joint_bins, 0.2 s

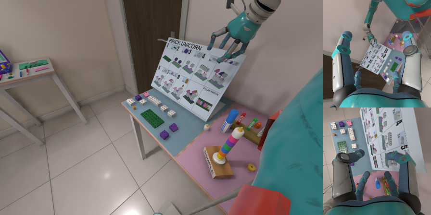R joints -33 75 22 132 -128 68 -2, 324 -518 323, 50 -17 -85, -76 -57 -33, 65, tips 0 -44 123, 35 0 123, 0 35 123, -35 0 123. L joints 55 27 -17 92 -61 89 -143, 402 46 558, -42 -87 -28, -88 46 -12, 126, tips 0 73 123, 73 0 123, 0 -73 123, -73 0 123. Torso joints 633. Base. Head -42 42. Camera 138 -56 454, 55 -50 -67, -67 -74 0

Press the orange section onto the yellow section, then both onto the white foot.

100 122 145 120 146 127 99 100 128 135 128 128 128 128 128 128 128 128 128 128 128 128 128 128 128 128 128 255 128 128 128 128 128 128 128 128 128 128 128 128 128 128 128 128 128 128
